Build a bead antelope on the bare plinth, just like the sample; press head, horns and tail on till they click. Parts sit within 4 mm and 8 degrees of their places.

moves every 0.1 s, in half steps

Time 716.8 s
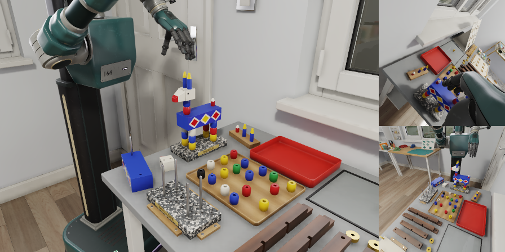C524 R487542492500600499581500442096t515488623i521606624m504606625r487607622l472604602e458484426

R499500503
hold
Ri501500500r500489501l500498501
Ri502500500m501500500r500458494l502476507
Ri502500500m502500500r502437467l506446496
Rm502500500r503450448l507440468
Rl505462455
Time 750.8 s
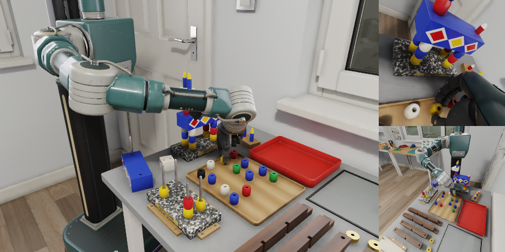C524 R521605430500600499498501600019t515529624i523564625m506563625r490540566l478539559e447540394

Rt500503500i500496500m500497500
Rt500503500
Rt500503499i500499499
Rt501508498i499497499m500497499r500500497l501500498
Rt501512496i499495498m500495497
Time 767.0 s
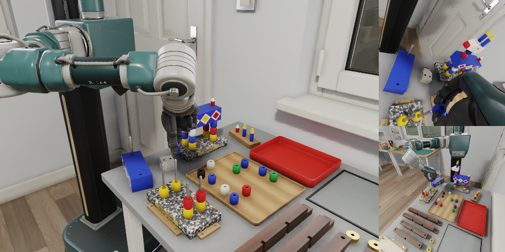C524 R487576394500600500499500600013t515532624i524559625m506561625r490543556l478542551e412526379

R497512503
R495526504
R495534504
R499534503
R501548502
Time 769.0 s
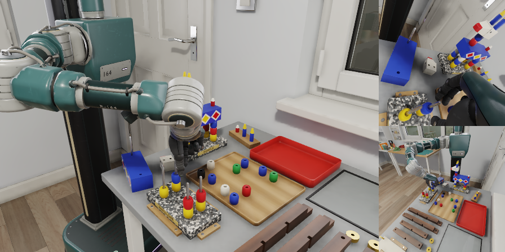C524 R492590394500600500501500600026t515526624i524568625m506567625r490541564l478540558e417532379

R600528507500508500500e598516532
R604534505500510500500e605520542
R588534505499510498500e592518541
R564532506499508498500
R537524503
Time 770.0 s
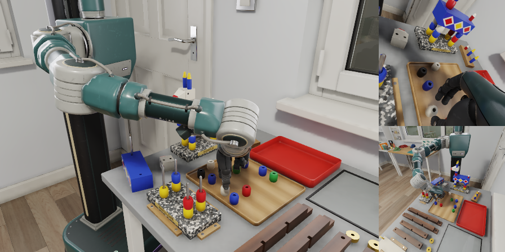C524 R517600395500600500509500600027t515526624i524568625m507568625r490541565l478540559e442538390

R499512503
R499524503498500501500t500502500i500498500m500497500
R499530503t500504500i500496500m500495500
R499526503
R499516503t500503500i500496500m500495500
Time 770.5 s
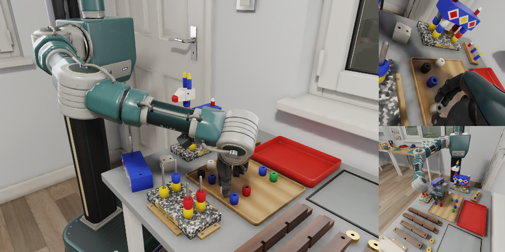C524 R517606395500600500509500600019t515530624i524564625m507563625r490541565l478540559e443541391

Rt500503500i500496500
hold
Rt500501500i499500500
Rt501506498i499498499m499497498r500500499l500500499
Rt501511497i499496499m499495498r500500497l500500497
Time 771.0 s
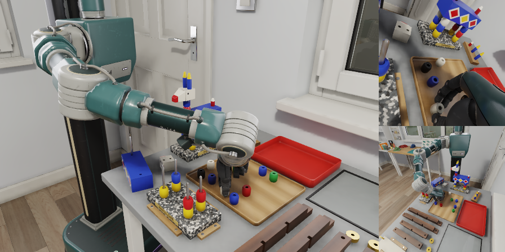C524 R517606395500600500509500600016t515531624i524562625m506561625r490541565l478540559e443541391

R497496503t501511497i499494498l501500497
R495480503t501511497i499493498m500495498r500500497
R488458503t501511497m500494498r500500497l501501498
R465436501500496500500t501512497i499493498l500501498
R441424501500494500500r500500497l500500498e438460465
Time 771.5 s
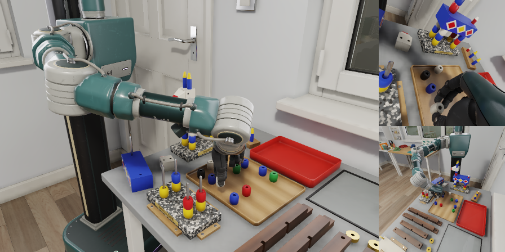C524 R512597395500600499507501600014t515532624i524562625m506560625r490541560l479541554e439538388

R420420499500492500500t501512496l500500498e422454461
R414422500500492500500r500501497l500501498e421458466
R412424501501492502500l500501498e419464473
R417428501501492502500
R430448501t500512497r499501499l500501499
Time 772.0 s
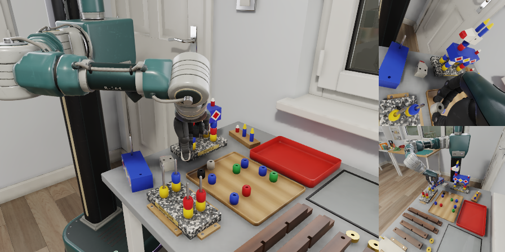C524 R491578394500600499501501600013t515532624i524562625m506560625r490542557l478541552e417527380

R450468501501496502500
R472488502
hold
R499498503
hold
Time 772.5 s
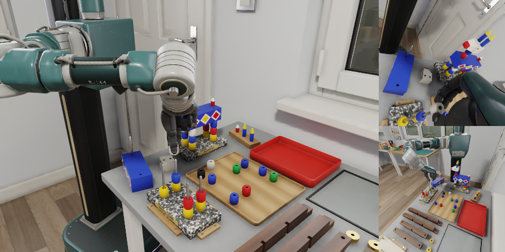C524 R487576394500600500500500600014t514532624i524562625m506560625r490542556l478542551e411526378

hold
hold
R502510504
R503522503
R503526503
R501524502
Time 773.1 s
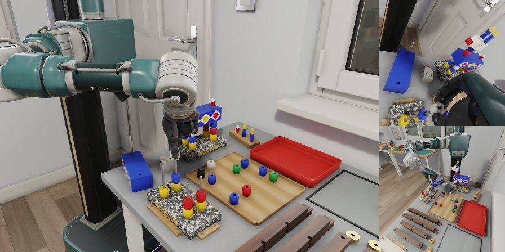C524 R487580394499600500500500600014t514532624i524562625m506560625r490542556l478542551e412528379

R501530502
R499538503t501509497i499495498m500496498r500501499e500512500
R499540503t500503499i500498499m500499499r500501500e500512500
R499536503t500499500i500501500m500501500r500499500e504512500
R499524503t500499500i500502500m500501500r500499500
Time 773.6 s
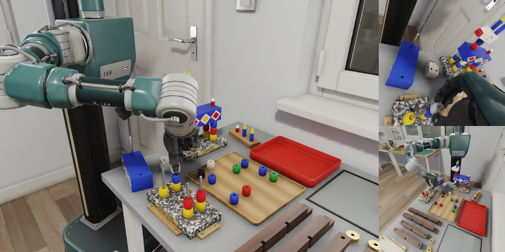C524 R487589394499600500499500600016t514531624i524563625m506561625r490542556l478542551e412531378

R501508502499500498500t500498500i500502500m500502500
Rt500498500i500502500m500502500
Rt500496500i500504500m500506500r500500502l500499501
Rr500499504l500500503
Rt501498500r500499503l500499504
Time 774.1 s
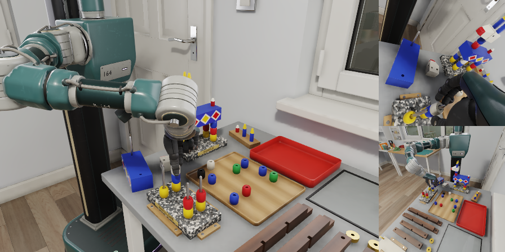C524 R487590394500600500500500600026t514527624i524567625m506567625r490541559l478542553e412531378

R499486503t501499500r500499506l501498506
R500466504l501498504
R513456514500502500500r500500504l500500502
R535464528r500500502l500500501
R560488545500504500500r500500502
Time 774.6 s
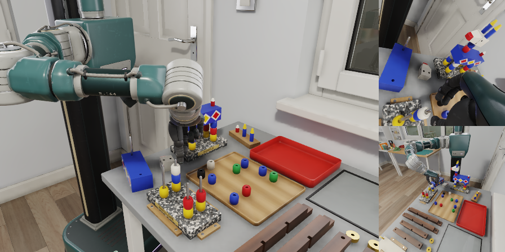C524 R492583397500600500501500600026t515526624i524568625m506567625r490540565l478540558e415529379

R581510557500508500500l501499502e573500519
R589526565500508500500l501499501
R590532566500508500500
R588536567502508499500
R589536565500508500500e586520544
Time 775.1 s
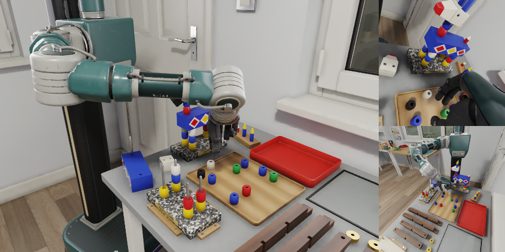C524 R515590413499600501508499600027t515526624i524568625m506568625r490540566l479539559e435532386

R589536565499508498500e584518549
R589536565499508498500e583520556
R574538556499508498500e568526552
R557534542499506498500e551524545
R533524524499504498500e531518530
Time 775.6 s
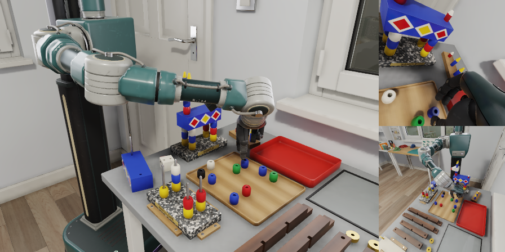C524 R534599426499600500514500599027t515526624i524568625m506568625r490540566l479539559e454537398

R514512511
R503500505
hold
hold
R499514498
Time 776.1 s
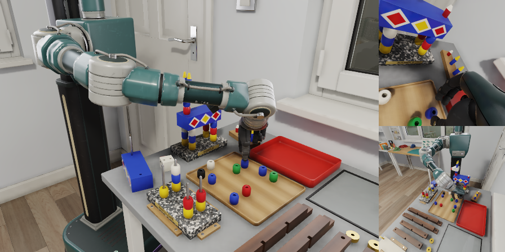C524 R535600426500600500514500599027t515526624i524568625m506568625r490540566l479539559e455538400

R501528497500502500500t500502500i500498500m500498500
R500536500t500504500i500496500m500496500
R499532503m500496500
R499520503t500504500i500496500m500496500
Rt500503500i500496500m500496500
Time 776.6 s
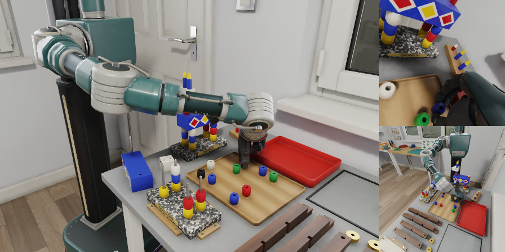C524 R535607426500600500515500599017t515530624i524563625m506563625r490540566l479539559e456543401

Rt500503500
Rt500503499i499499499m500499499
Rt501509497i499498499m500497498r500500497l500500498
Rt501513496i499495499m500495498
R499494503i499494498m500495498r500500497l501500497
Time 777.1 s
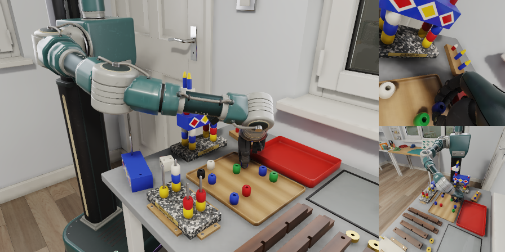C524 R535607426500600500515500599014t516533623i524562625m506562625r490540564l479539558e456543401

R497474499i499493498m500494498r500500497
R492450493m500493497l501501497e490470489
R478430471500502500500r500500497e472460473
R460424448500504500500t500511497r500500497l500500498e457460460
R449432427500506500500l500500498e444466455
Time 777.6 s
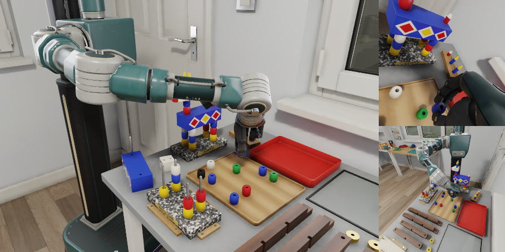C524 R531595420500600500516500599013t516533624i524561625m506561625r490540560l479540554e450535395

R442442417500506500500r500501497l500500498e440470457
R438454414e441478463
R437460412500504500500e443482467
R438462409498506501500m500494498r500501499l500501499
R438462408
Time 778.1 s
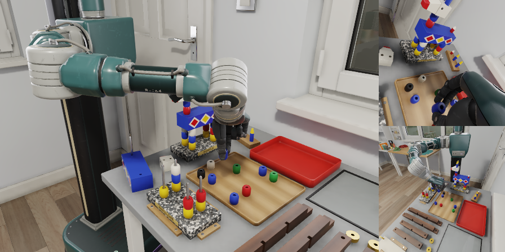C524 R514582395501600500521500598013t515533624i524561625m506561625r490541557l479540552e434529385

R437462410499504503500
R439466416501504502500r499501499l500501499e458488486
R450478430500504500500e469486490
R464490451e484494494
R482498475498502501500
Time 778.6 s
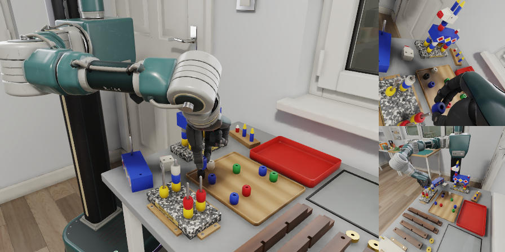C524 R501576377501600500524500597013t515533624i524561625m506561625r490542556l478542551e424526382

hold
hold
hold
R499500503
hold
R499506503
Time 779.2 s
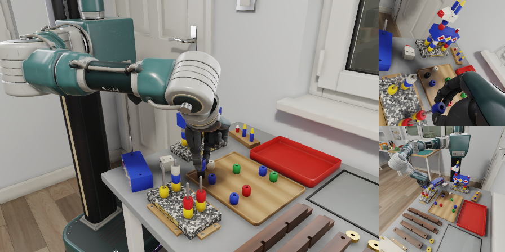C524 R501576376500600500525500597013t515533624i524561625m506561625r490542556l478542551e424526381

R499516503
R499526503
R499526503
R499528503
R499534503
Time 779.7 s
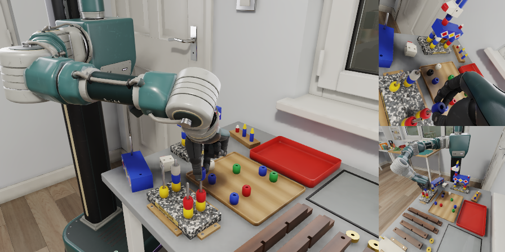C524 R501583376500600500525500597013t515533624i524561625m506561625r490542556l478542551e424529381

R499540503t500506498i499497499m500497499
R499542503t501500500i500499500m500499500
R499532503t500499500i500501500m500501500
Rt500499500i500502500m500502500
Rt500498500i500503500m500503500
